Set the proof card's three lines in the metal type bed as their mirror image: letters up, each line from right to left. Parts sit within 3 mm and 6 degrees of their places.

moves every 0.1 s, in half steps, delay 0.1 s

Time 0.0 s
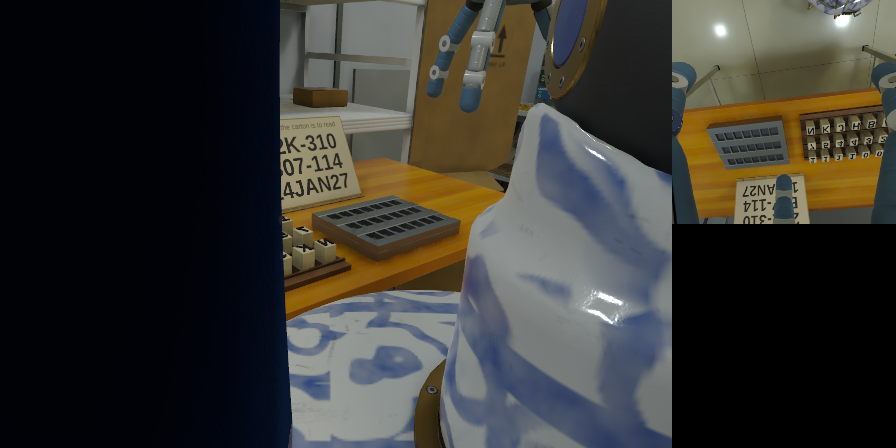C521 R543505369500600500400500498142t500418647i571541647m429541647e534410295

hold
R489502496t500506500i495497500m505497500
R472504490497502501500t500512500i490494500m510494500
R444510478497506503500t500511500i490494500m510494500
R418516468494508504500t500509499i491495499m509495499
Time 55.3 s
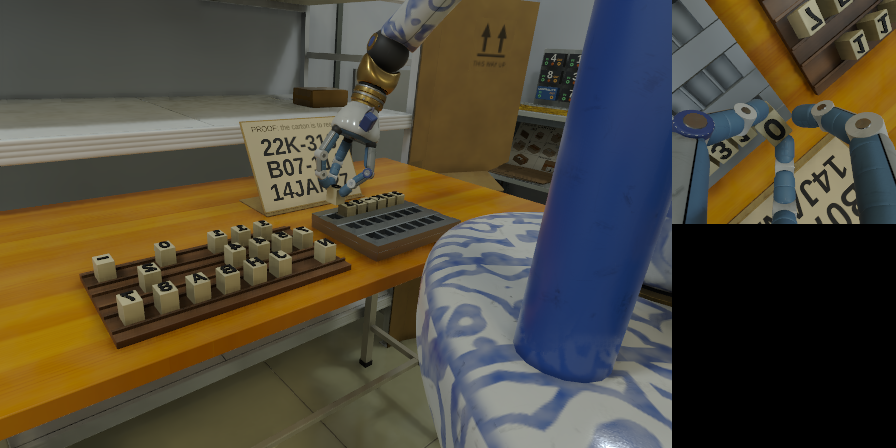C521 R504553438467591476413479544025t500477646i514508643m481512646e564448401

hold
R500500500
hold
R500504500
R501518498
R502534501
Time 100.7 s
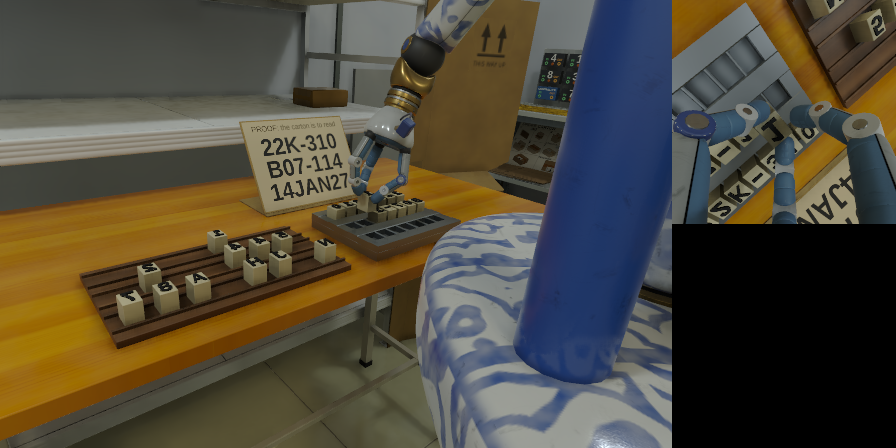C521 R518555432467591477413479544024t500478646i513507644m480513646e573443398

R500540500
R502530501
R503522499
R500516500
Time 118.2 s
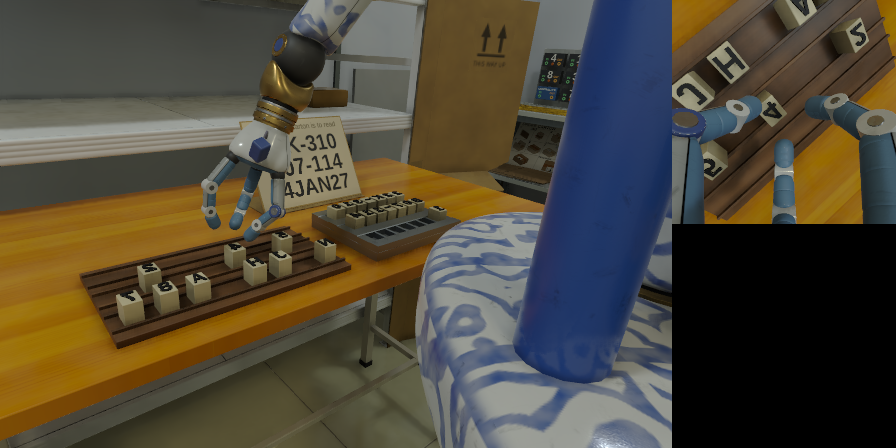C521 R468557395467591477413480546041t500471646i525514647m475514647e541441388

hold
hold
hold
R497514497
R493528495
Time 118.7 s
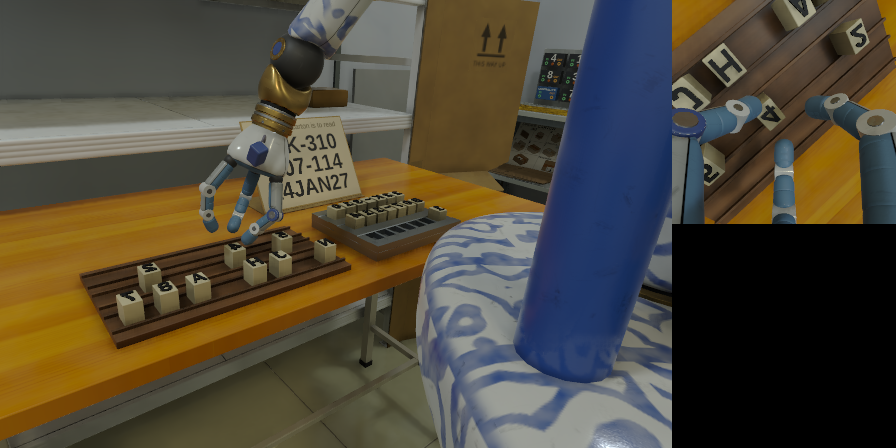C521 R467558395466591477414479546041t500471646i525514647m475514647e539442388

R493530495
R497522497t500502500i497499500m502499500
R499514497t500504500i496497500m504497500
R498508499t500504500i496497500
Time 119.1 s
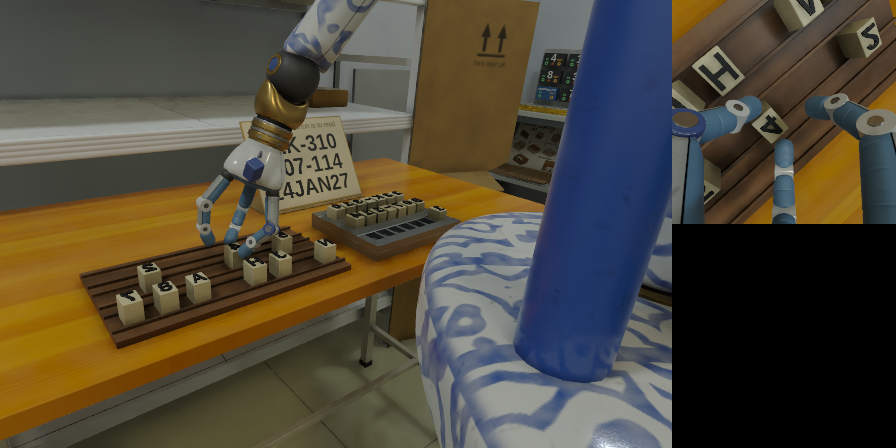C521 R466564394466591477414480546039t500472646i523514647m476514647e537446390

R500504500t500504500i496498500m504497500
R500498500t500502500i499500500m501500500
R500480500t500503499i495498498m505498498
R504460501t500505498i493496496m508495496
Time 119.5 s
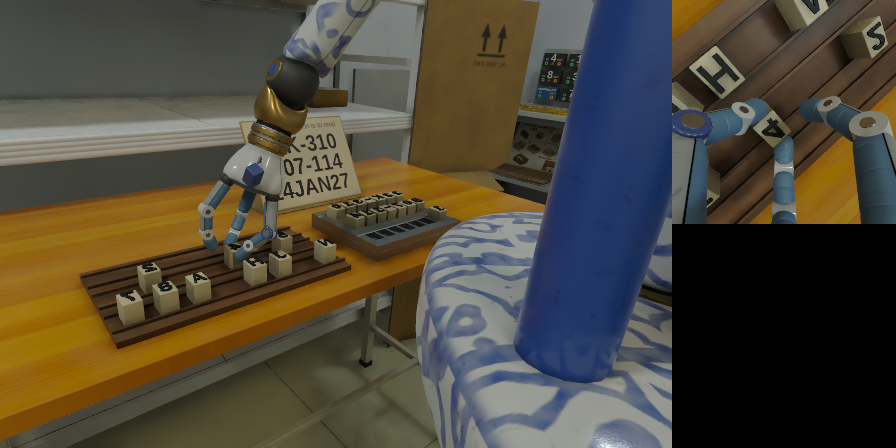C521 R466565394466591477414479546032t500475646i520511647m479512647e537446390

R527442514i493496497e531458479
R551436529t500505498
R576454543m504494498
R592480552
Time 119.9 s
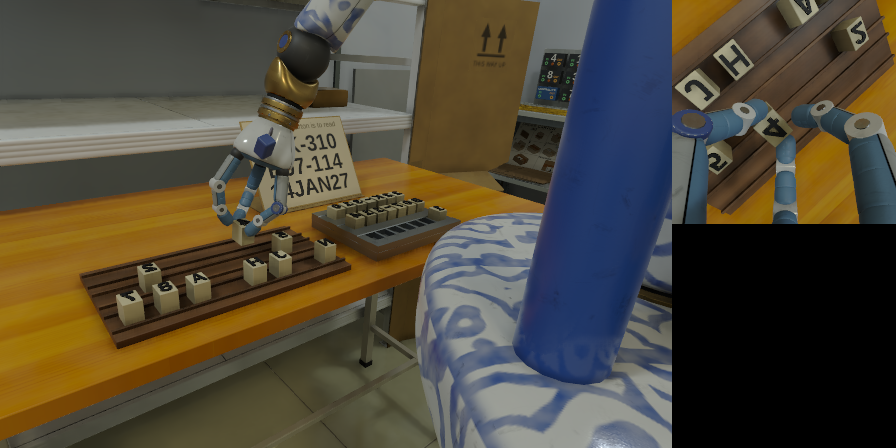C521 R473553398466591478414479546024t500476646i513508643m482512645e547437387

R600498558t500505498
R602500558
R603500556
R603500556
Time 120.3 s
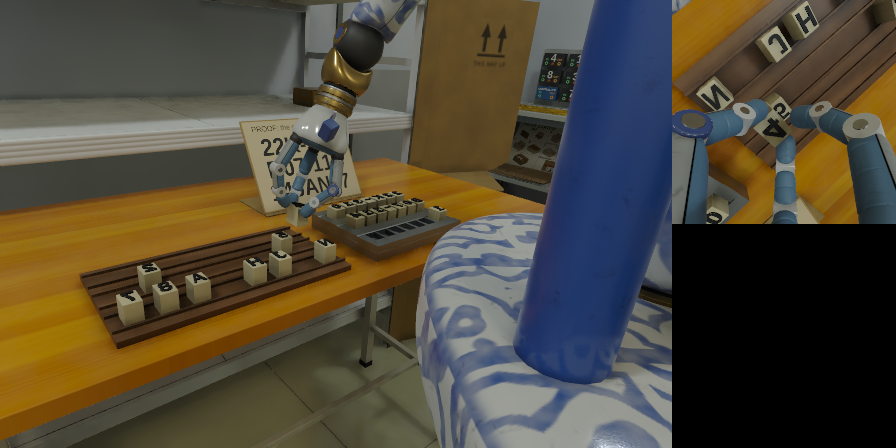C521 R494552409466591478414479546024t500477646i512507643m482512646e561435390

R602500558
R600500558m504493498
R601500556
R600500558500498500500
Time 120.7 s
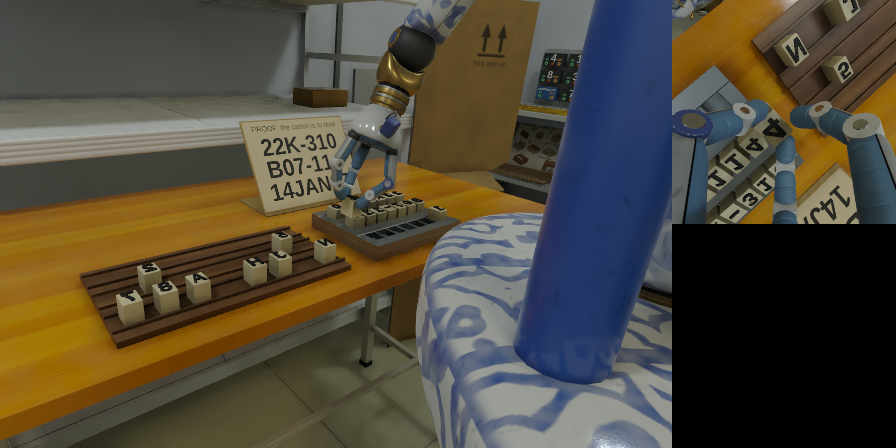C521 R512552419466591477414479546024t500477646i512507643m482512646e571436392

R602500558
R600502558
R592502551
R580504544
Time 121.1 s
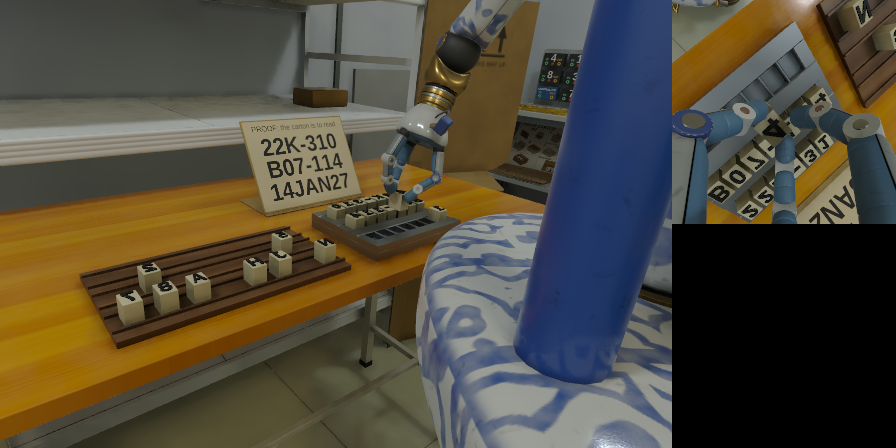C521 R534552431466591477413479545024t500477646i512507643m481512646e582438394

R555506531501500498500
R532506518
R514506509m504492497
R505504504
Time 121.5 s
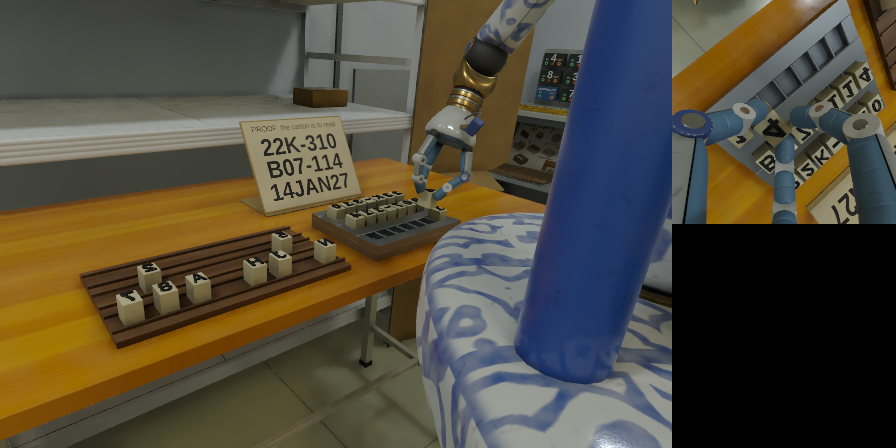C521 R546553438466591477413479545024t500477646i512507643m481512646e588442395

R502502501
hold
hold
hold
R498518499500498500500
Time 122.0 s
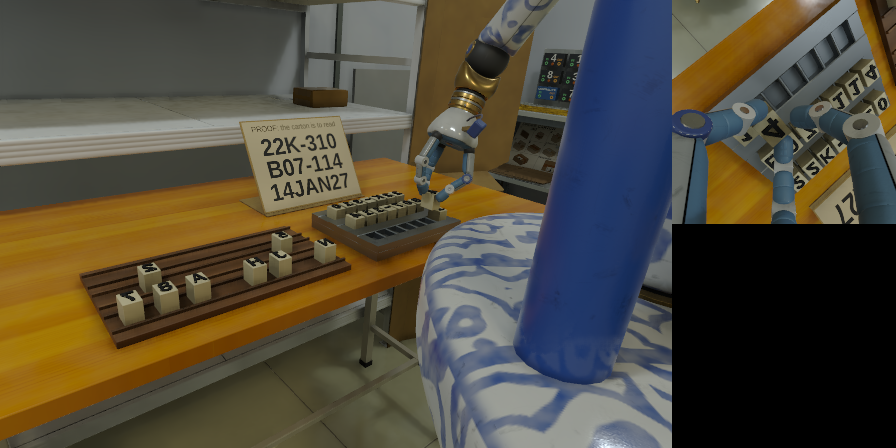C521 R547553438466591477413479545024t500476646i512507643m480511646e588442396

R498536499500496500500
R497540501
R497532501
R500522500
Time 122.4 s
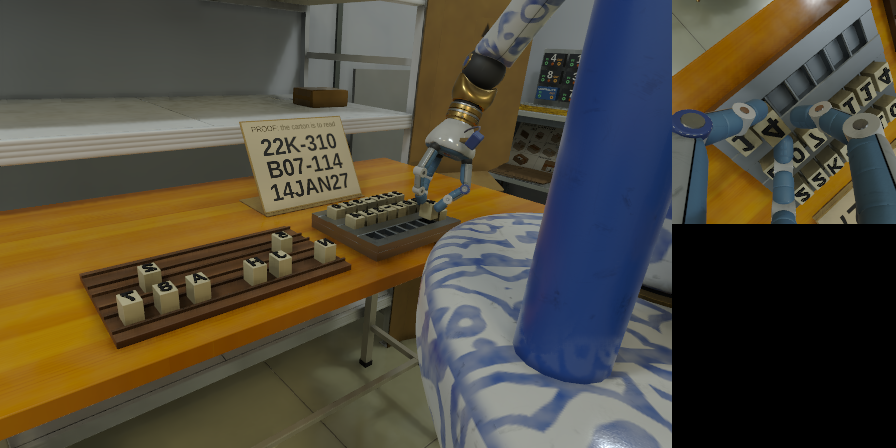C521 R547559438467591476412480544024t500476646i512507643m480511646e588446398

R500516500
hold
hold
hold
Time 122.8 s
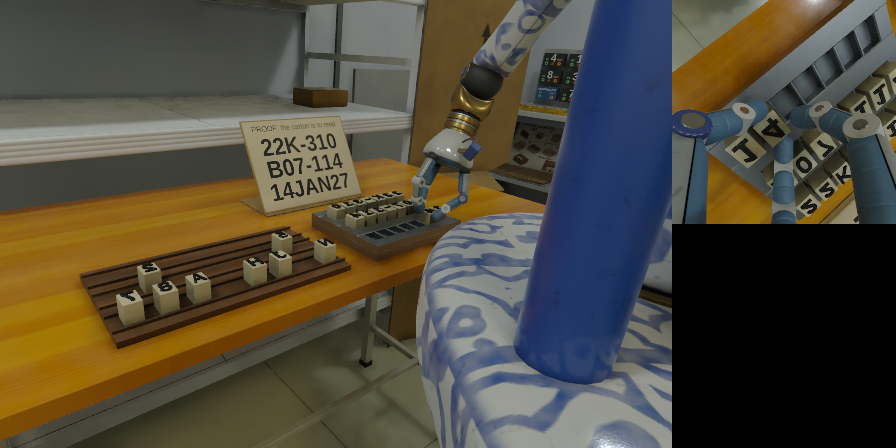C521 R547563438467591476412479544024t500476646i512507643m480511646e588448400

Rt500503499m502497499
Rt500501500m501500500
Rt500499500i501501500m499500500
Rt500498500i502501500m499500500
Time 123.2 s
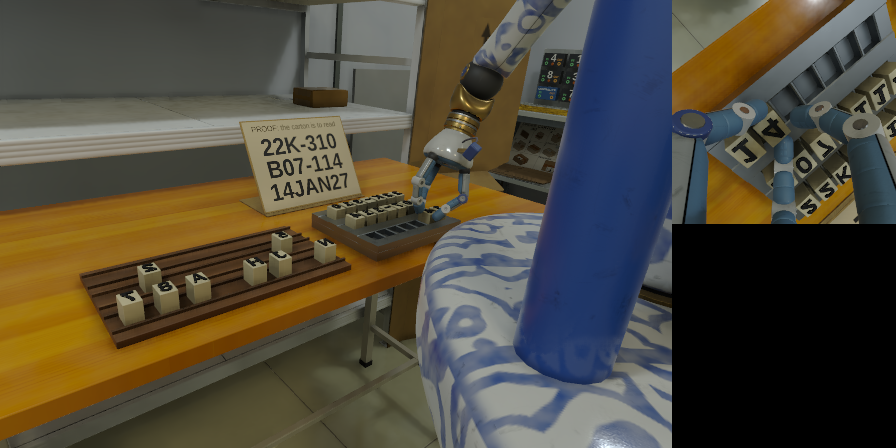C521 R547563438467591476412480544025t500476646i512507643m480511646e588448400

Rm499500500
hold
R500492500m499500500
R500474500
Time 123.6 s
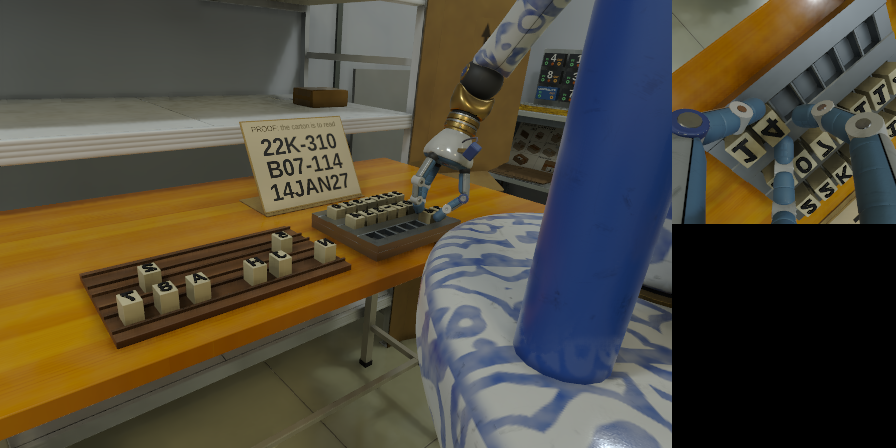C521 R547563438467591476412480544028t500474646i514508643m479512646e588447400

R485462488t500497500i502501501m497501500
R458458468i506503501m497502500
R434468446t500499500i508505502m497502500
R421482435t500500501i508504502
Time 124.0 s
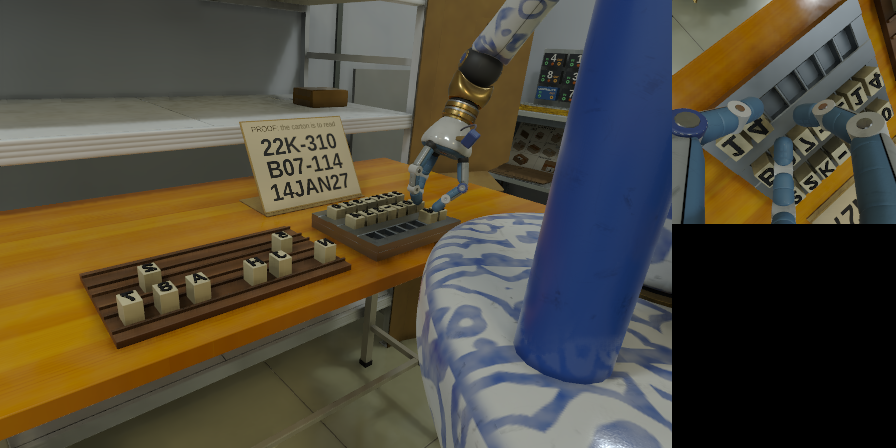C521 R541555434467591477412479544034t500471646i517510644m476513647e584440395

R416496431i506503502m499501500
R415500431t500499500
R415500431498502499500i502501501
R415498431
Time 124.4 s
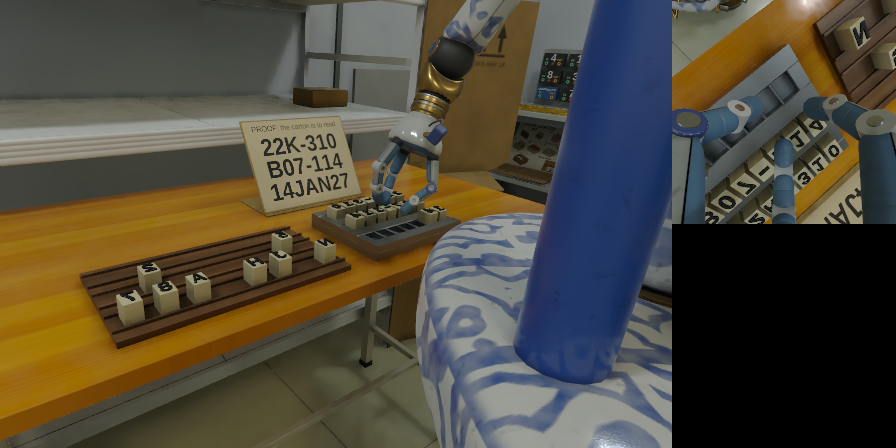C521 R526554422467592477412480544040t500472647i524514646m475514647e578437392

R414498433499502502500i501501500
R416500431
R415500431
R415498431500502500500
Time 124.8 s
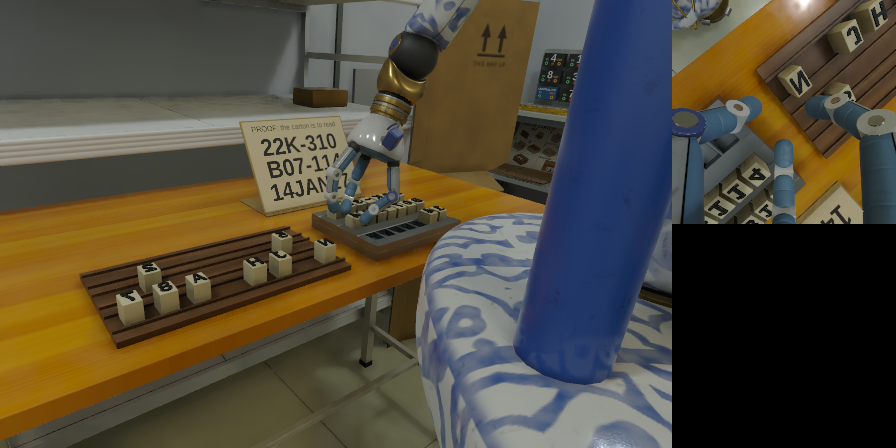C521 R506554406467591477413480545042t500471646i525514646m475514647e565434389

R418502434
R423508438
R437514450
R460518469
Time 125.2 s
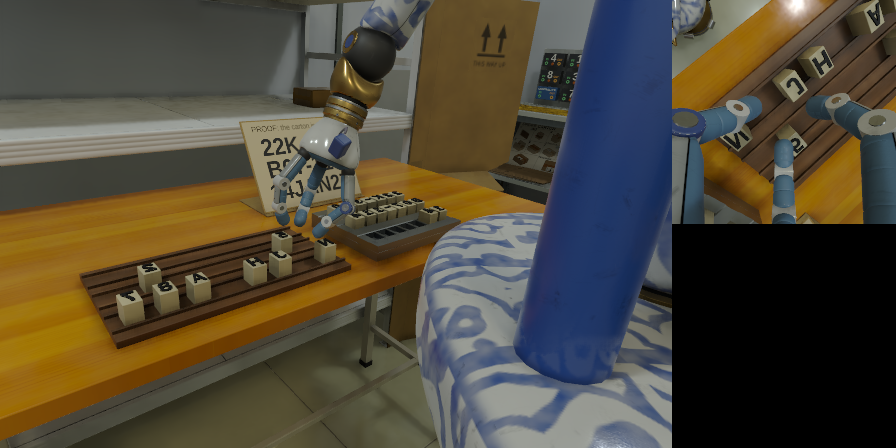C521 R490555394467592477413480546042t500471646i525515646m475514647e556433387

R480516484
hold
hold
hold
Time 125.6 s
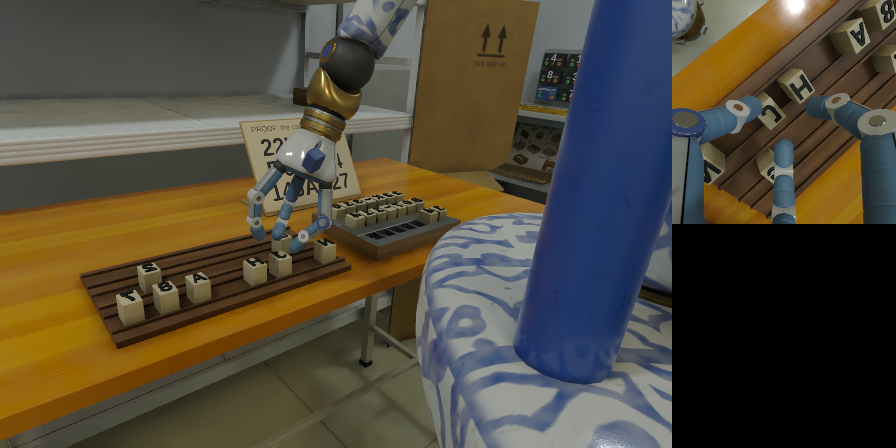C521 R485558390467591477413480546042t500471646i525515646m475514647e551435387

hold
R497514497
R494528494
R494530494
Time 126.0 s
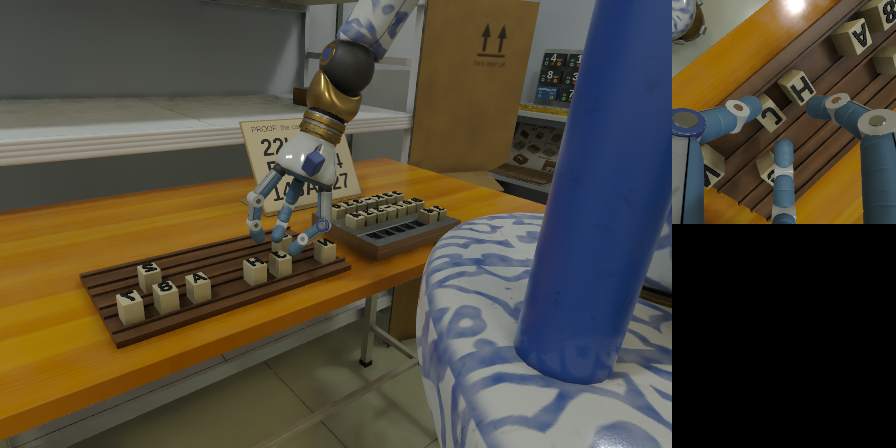C521 R484561389466591477413480546042t500471646i525515646m475514647e549437389

R497522497t500502500i498499500m503499500
R498512499t500504500i496498500m504498500
R498508499m504498500
Rt500504500i496498500m504497500
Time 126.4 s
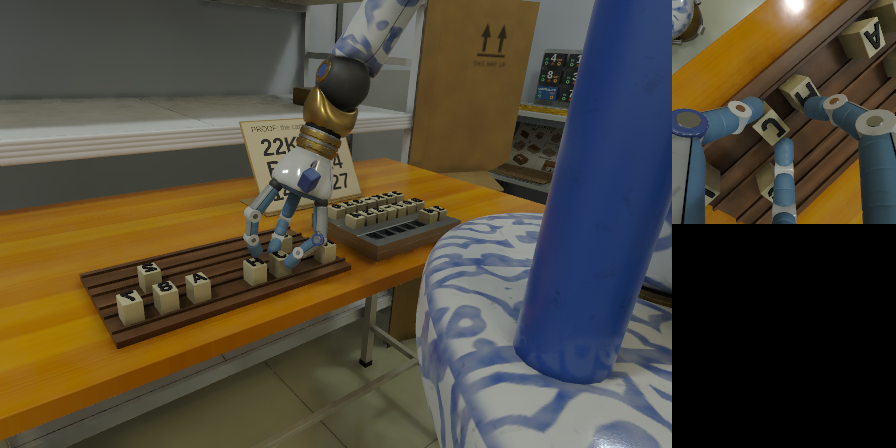C521 R483564389466591477413480546037t500473646i523513646m478513647e548439390

R501498498t500504500i497498500m503498500
R503482499t500502499i496498498m504498498
R504464501t500505498i494496497m508495496
R520444516
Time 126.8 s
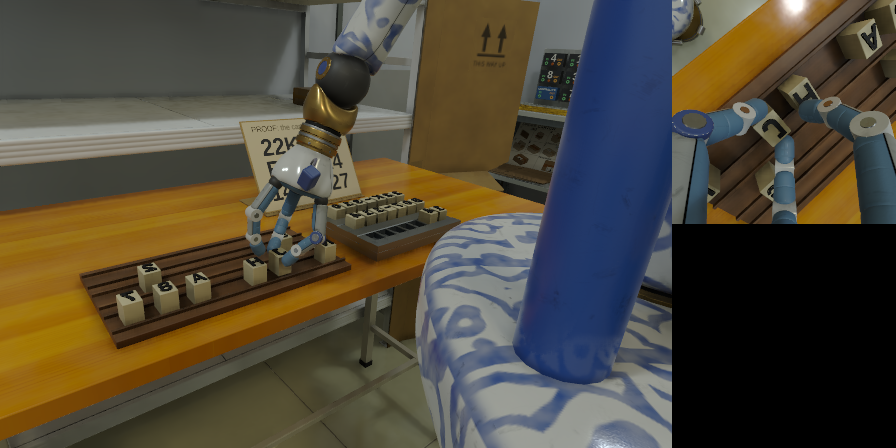C521 R484561388467591477413480546029t500476646i518510645m481512646e549437388

R537436533t500506498i495497498
R561454550m504494498
R577480562
R586496567e553498511
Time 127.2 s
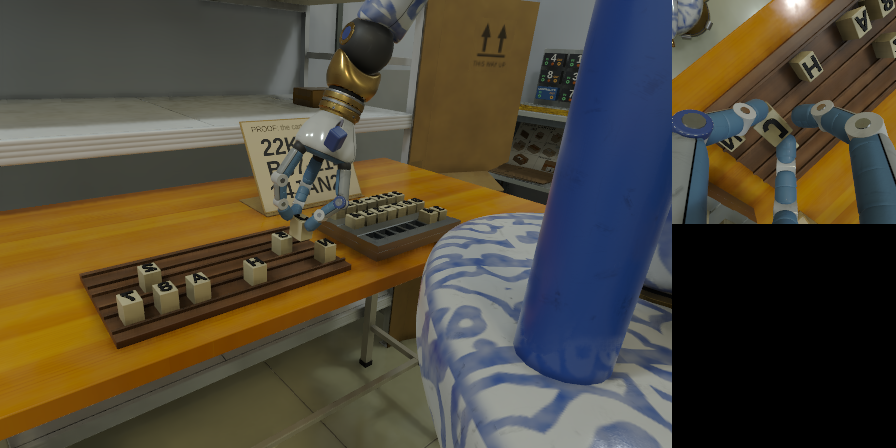C521 R495552398466591477414479546024t500477646i513508643m482512646e561431386

R587500570
R585500569
R585500569
R586500567500498500500
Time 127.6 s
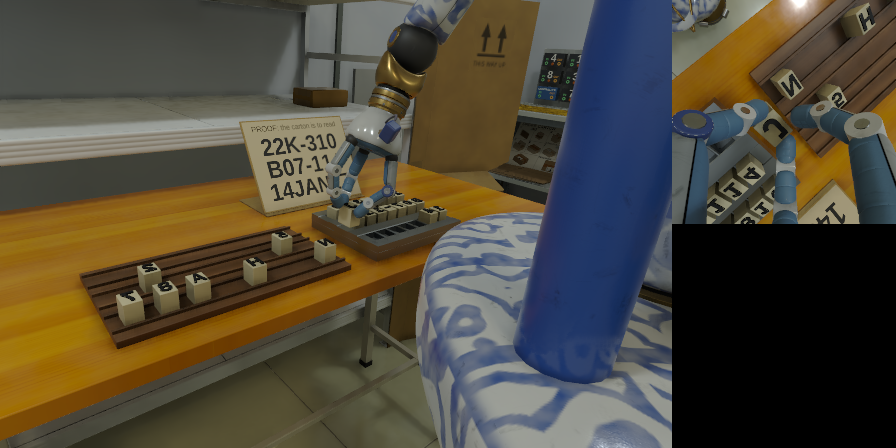C521 R513552412466591477414479546024t500477646i513508643m482512646e571433389

R586500567i500500501m504492498
R587500570
R584500569
R574504559
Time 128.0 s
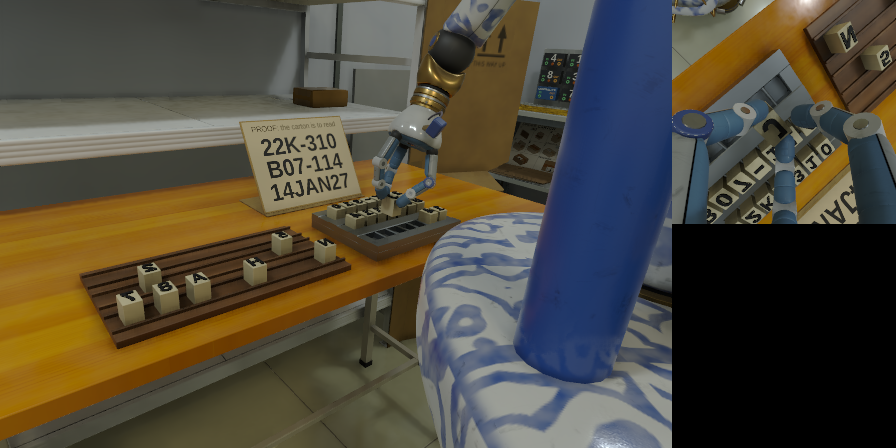C521 R531552426466591476413479545024t500477646i513508644m481512646e581436392

R563506550
R543506535
R525506520
R510504508
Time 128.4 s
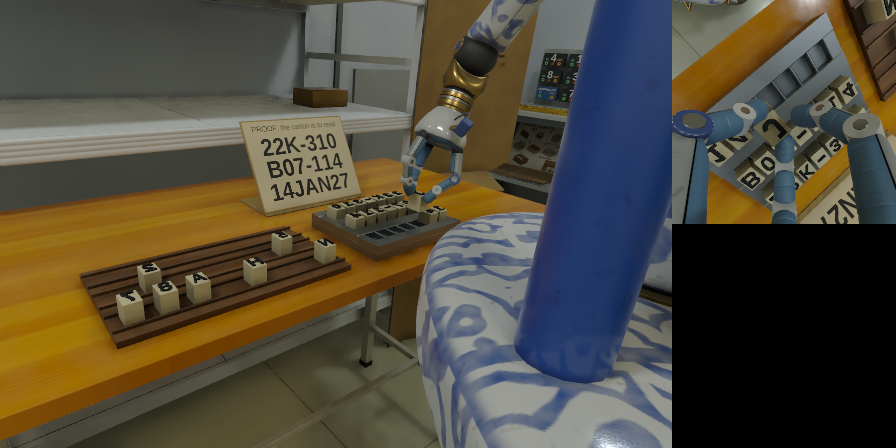C521 R541553433466591476413479545024t500477646i513508644m481512646e585439394

R503504503
hold
hold
hold
R500518500
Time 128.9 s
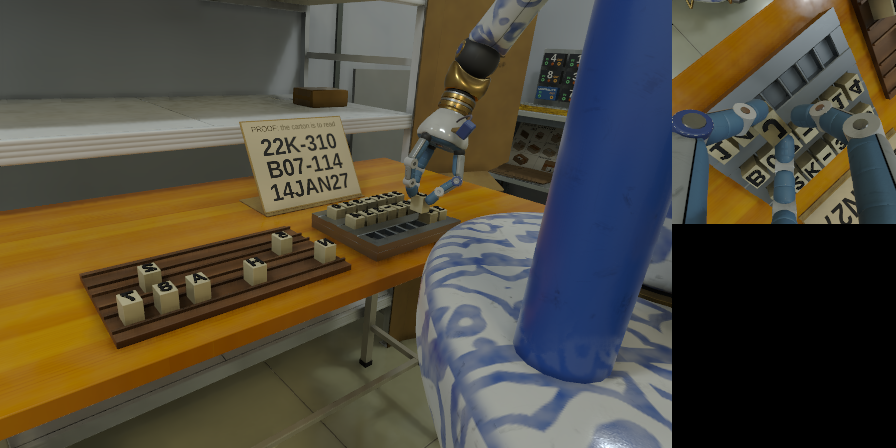C521 R542554434466591477413480545024t500477646i513508644m481512646e585440395

R500536500
R500538500
R500530500
R500522500
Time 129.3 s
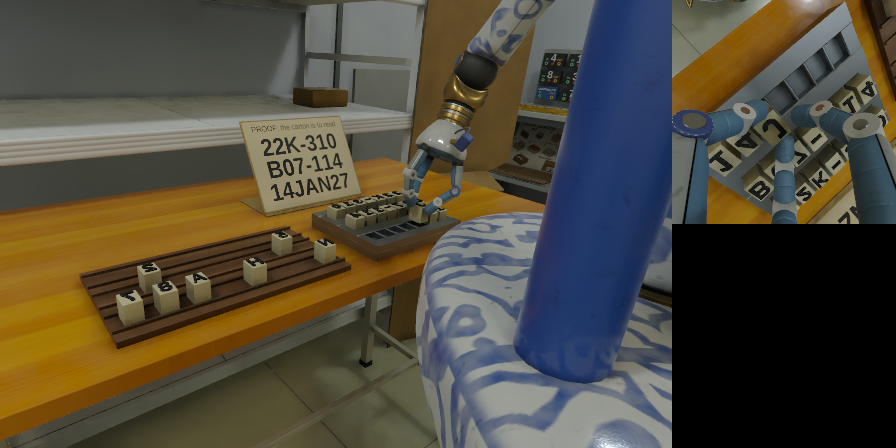C521 R542559434466591476413480545024t500477646i513508644m481512646e585443397

R500516500
R500508500
hold
hold
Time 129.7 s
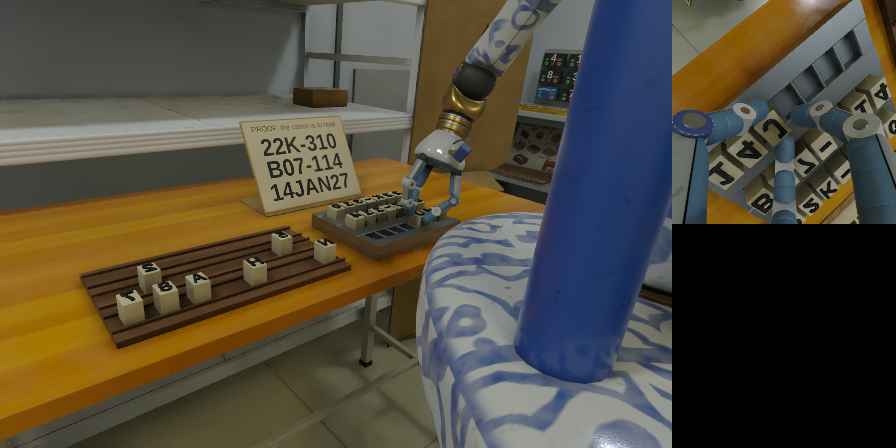C521 R542563434466591477413480545024t500477646i513508644m481512646e585446399

Rt500503499m502496499
Rt500501500m501500500
Rt500499500i501501500m499500500
Rt500498500i502501500m498501500
Rt500497500i503502500
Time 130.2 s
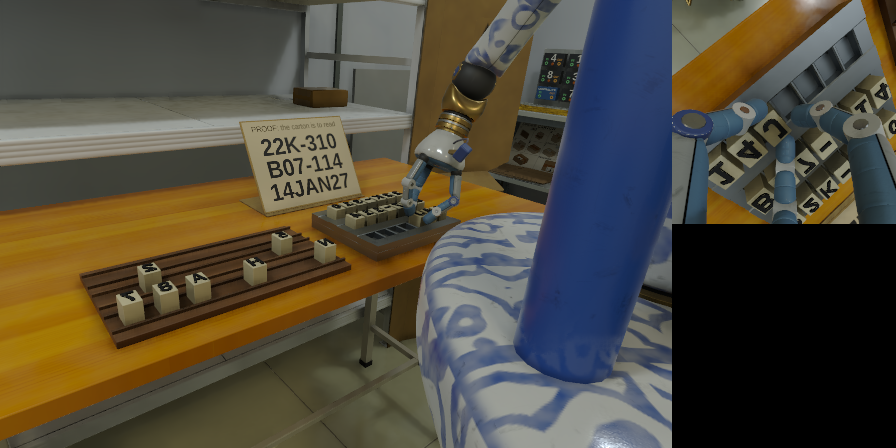C521 R542563434466591477413480545027t500475646i514508644m480513647e585446399

Ri502501500m498500500
Rt500499500
Rt500502500
R500490500
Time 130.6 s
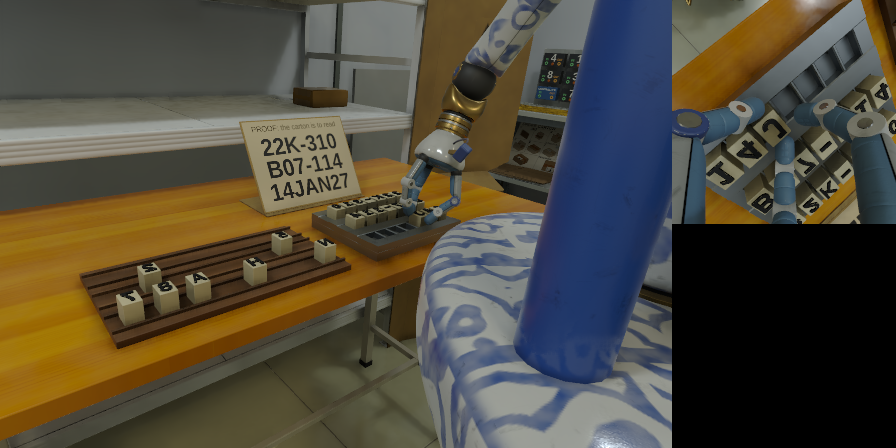C521 R542563434466591477413480545030t500474646i516509644m479513647e585446399

R500474500m498501500
R485462488t500498500i502501501m497502500
R457458465t500497500i506503501m497502500
R433468444t500497500i507504502
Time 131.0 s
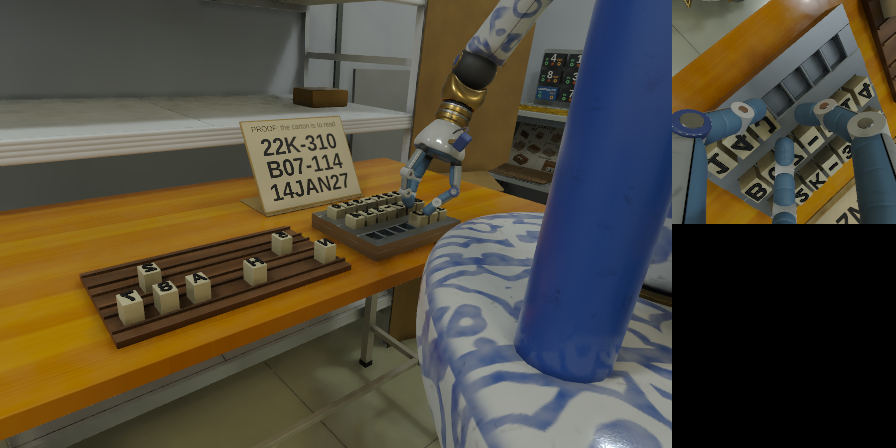C521 R538556431466591477413479545034t500473646i517510645m476514647e584440395

R419484435t500498500i507504502
R415496431m499500500
R415500431
R415500431i502501500
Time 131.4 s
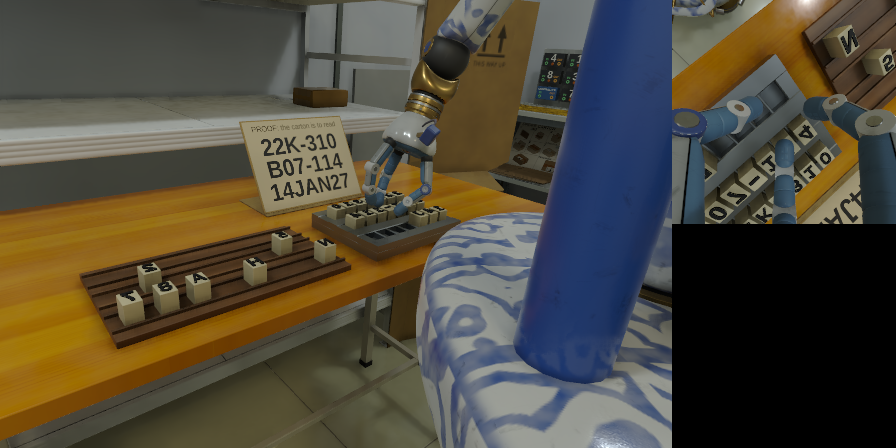C521 R523554419467591477413480545040t500472646i524514646m475515647e577436392

R415500431
R415500431
R415498431500500500500
R413498430
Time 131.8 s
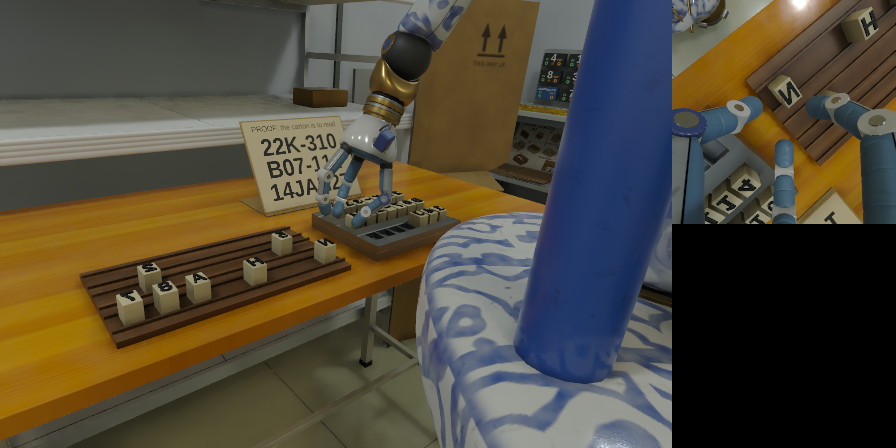C521 R502554403467592477413480545042t500471646i525514646m475515647e564433389

R413500428
R415500431
R415500431
R415500431
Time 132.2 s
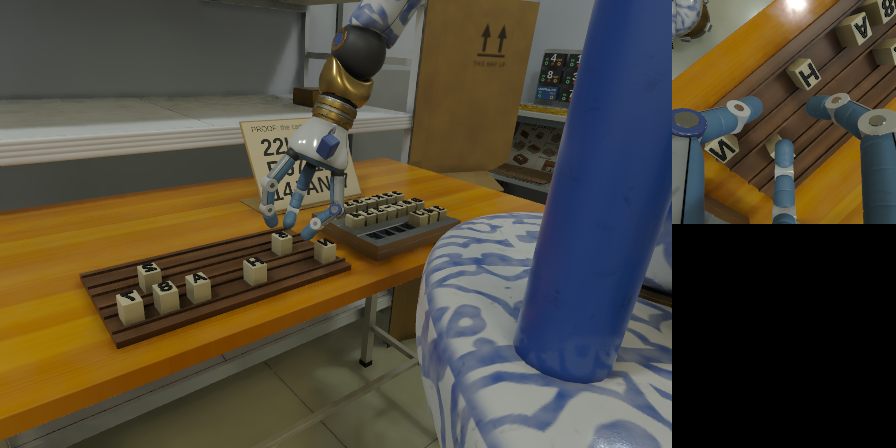C521 R486554391467592477413480545042t500471646i525514646m475515647e554433386

R415500429499502502500
R416502431
R421506435
R437512450500500500500
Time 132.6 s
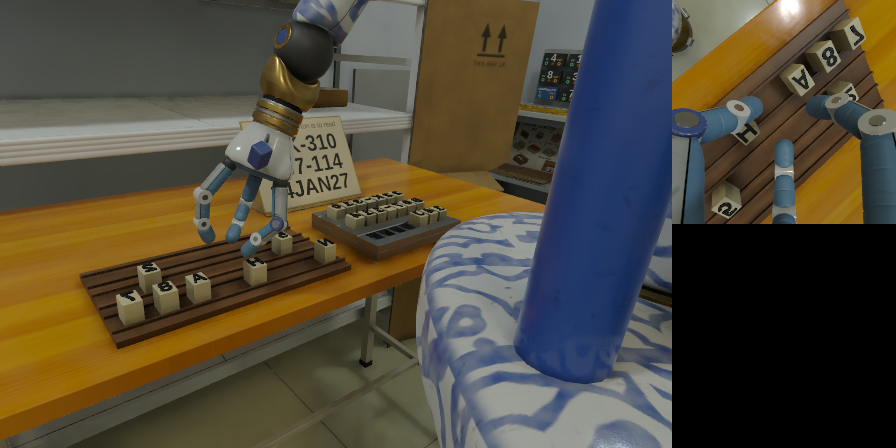C521 R469555376467591477413480546042t500471646i525514646m475515647e541434380

R461518467
R480516484
hold
hold
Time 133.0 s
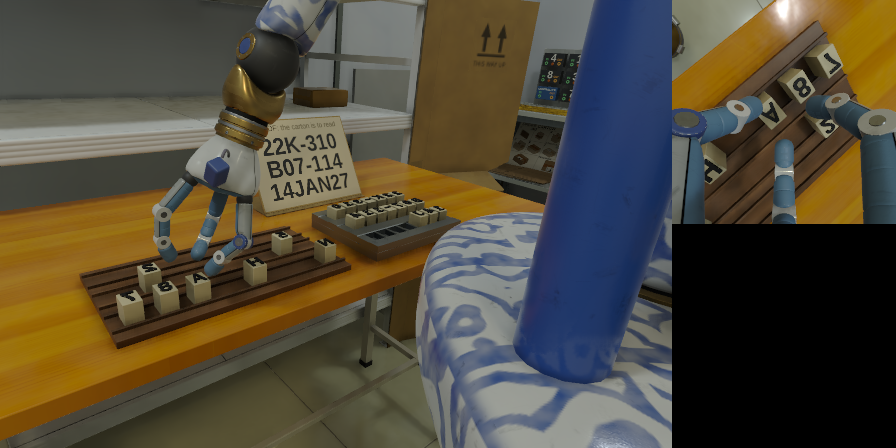C521 R461558370467591477413480546042t500471646i525514646m475515647e532437377

R502500501
hold
R499508497
R495522496
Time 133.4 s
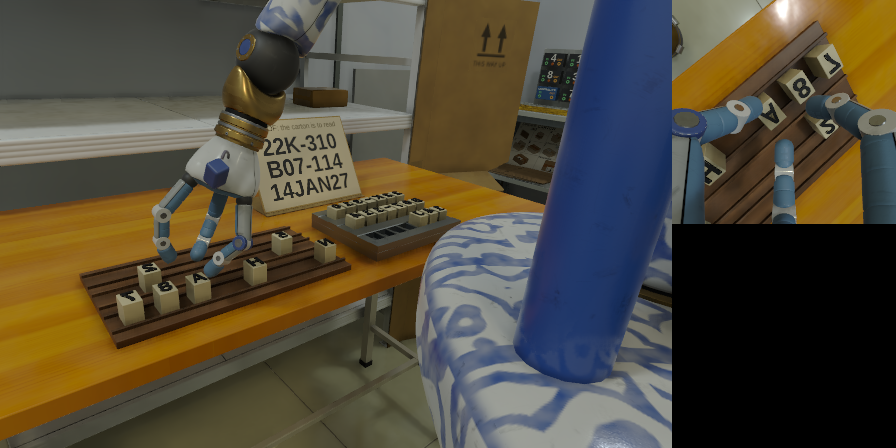C521 R461559370467591477413480546042t500471646i525514646m475515647e531437378

R493528495
R495524496
R497518497t500504500i496498500m505497500
R498512499
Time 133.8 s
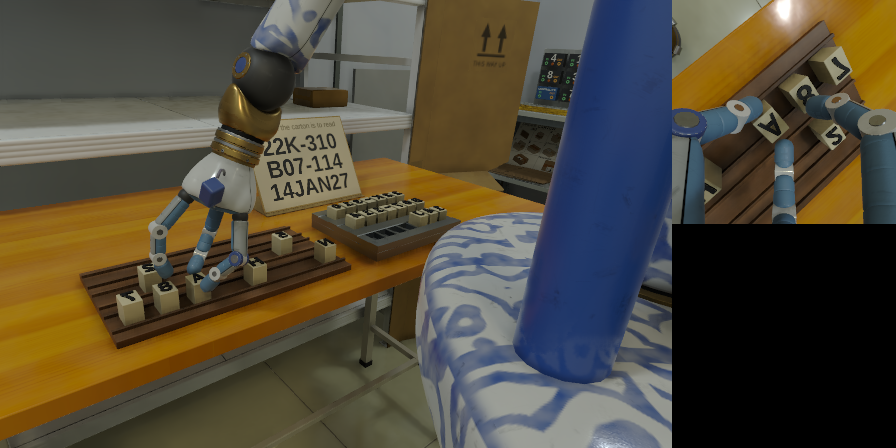C521 R460564369467591477413480546040t500472646i525514646m476514647e528441379

R500506500t500504500i496498500m505497500
Rt500504500i496498500
R501490498t500502499i497498499m504497498
R500474500t500505498i494496497m508495496
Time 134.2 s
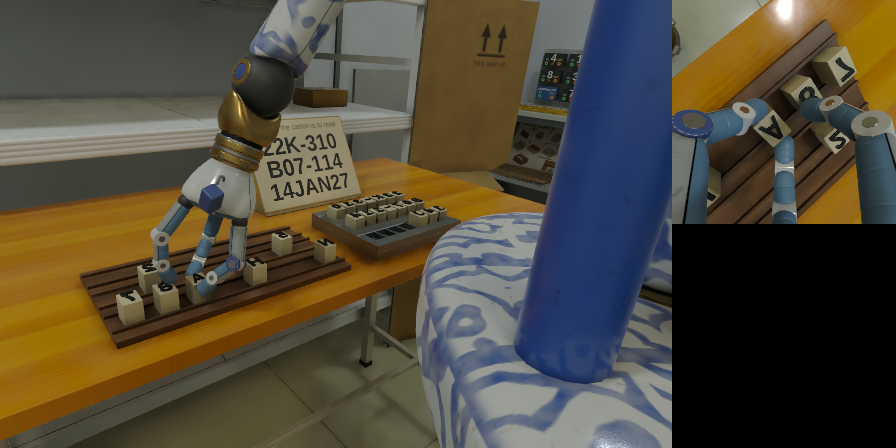C521 R460564369467591477413480546031t500476646i520512646m480512647e528441379

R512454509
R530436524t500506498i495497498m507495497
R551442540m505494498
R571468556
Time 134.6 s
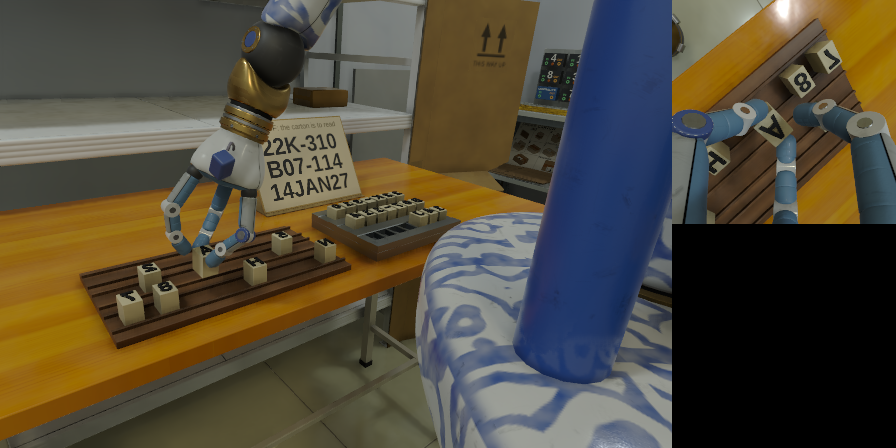C521 R465553373466591477414480546025t500477646i514508643m483513646e537433377

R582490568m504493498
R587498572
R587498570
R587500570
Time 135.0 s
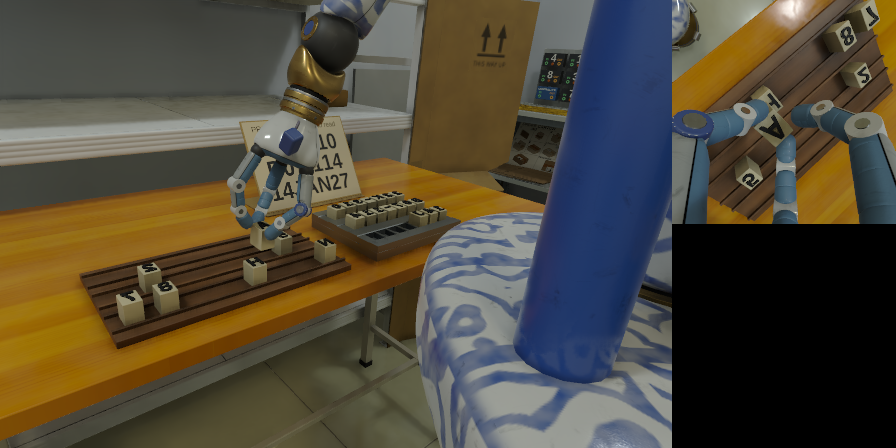C521 R483552388466591477414479546024t500477646i514508643m482512646e552431383

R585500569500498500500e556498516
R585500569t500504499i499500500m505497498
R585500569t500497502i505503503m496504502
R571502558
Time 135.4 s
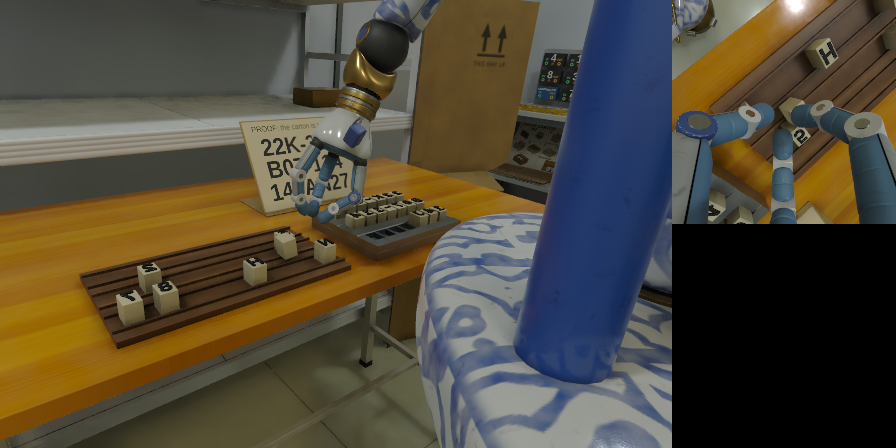C521 R499552400466591477413479545016t500482644i513508643m487507644e561431386

R538500531
hold
hold
R494500498503494499500
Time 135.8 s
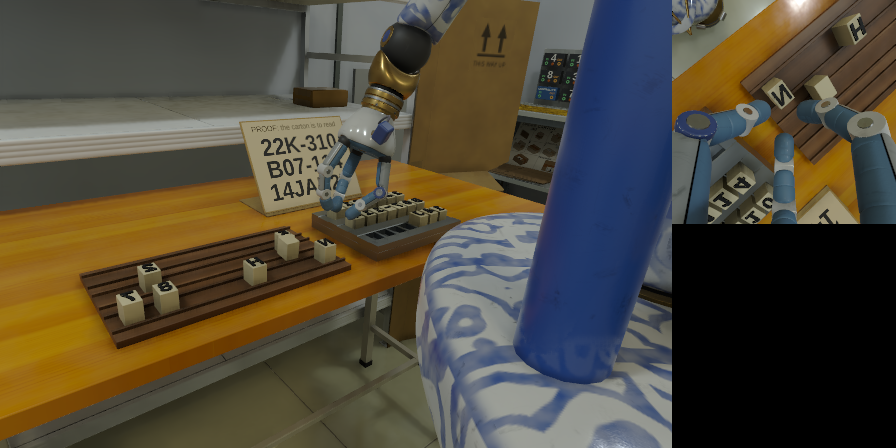C521 R506552406466591477413479545026t500479646i518510646m482511646e567432387

R489500494506488500500t500497500i503502500m497502500
R484500490511478498500t500496500i504502500m496502500
R484500490516470497500
R486500491518466498500
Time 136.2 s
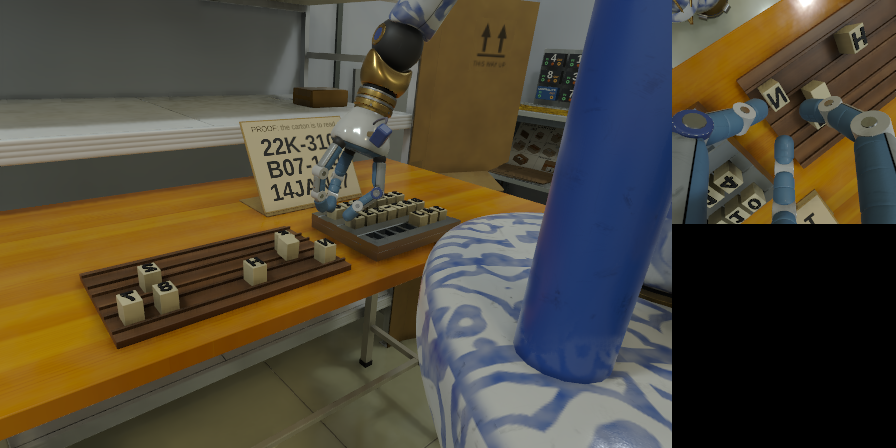C521 R504552405470593478408478534032t500476646i521512646m479512646e565431387

R488500491518466498500
R488500491518466496500
R488500491518466496500
R489500490518466498500
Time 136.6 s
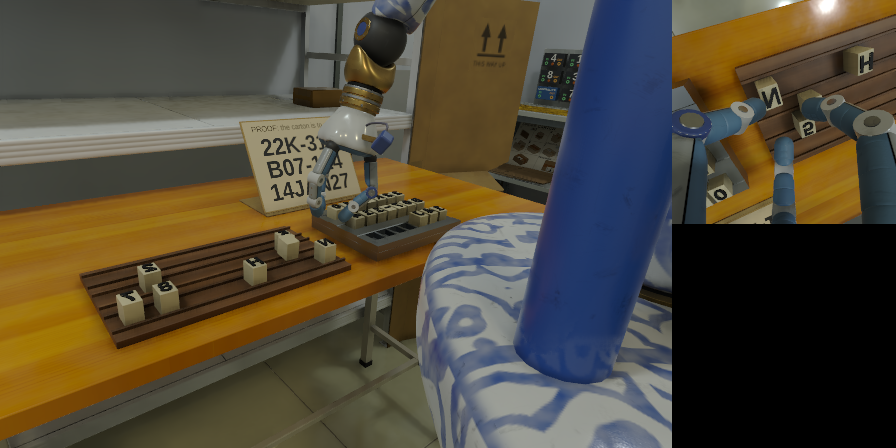C521 R501552403476596484403477507035t500475646i522512646m478513646e560430384

R489500490518466498500
R488502491518466498500
R488502491518466496500
R490502492518468498500
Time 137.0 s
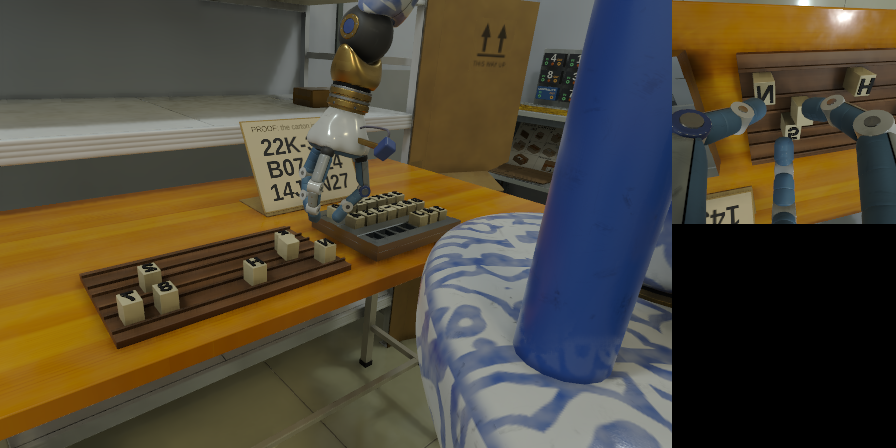C521 R499553401481598491404480480035t500475646i522513646m478513646e556428381

R490500492520466499500
R490500492518466498500
R490502492518466496500
R489502494518468496500
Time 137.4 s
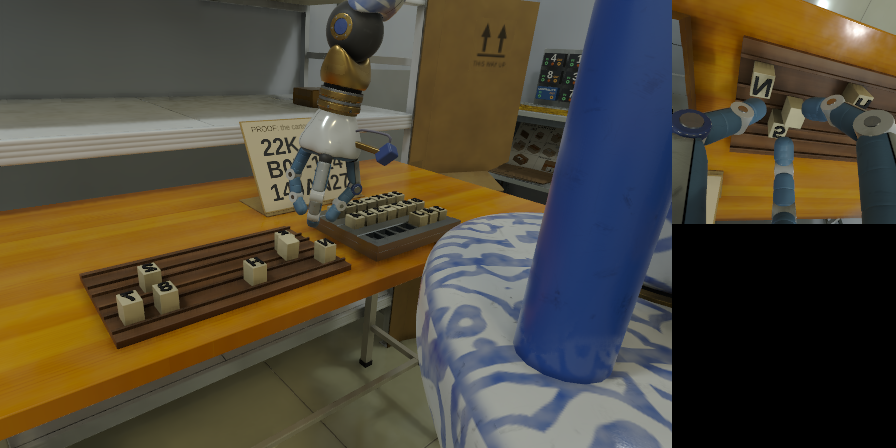C521 R497553400484599500412486455035t500475646i522513646m478513646e551427377

R489502494518468498500
R489502494518466498500
R491502495518466496500
R489502494518466496500
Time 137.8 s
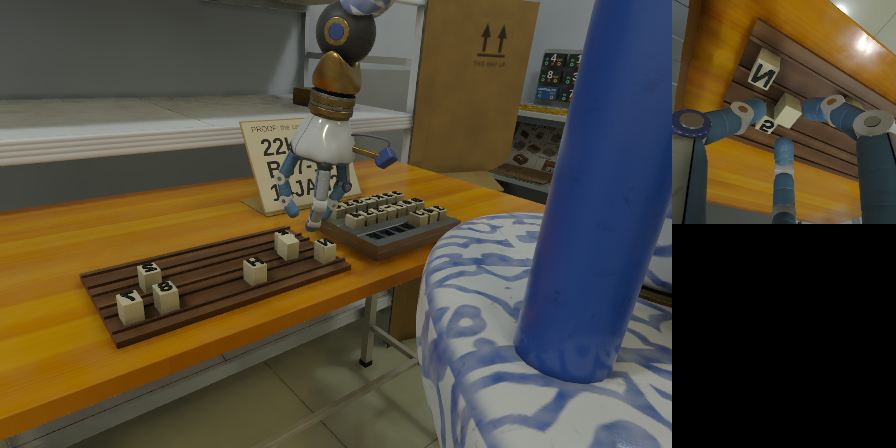C521 R494553399485598510427496431035t500475646i522512646m478513646e546425372

R490504492518466498500
R491504495518466498500
R491504495520466499500
R491504495520468497500
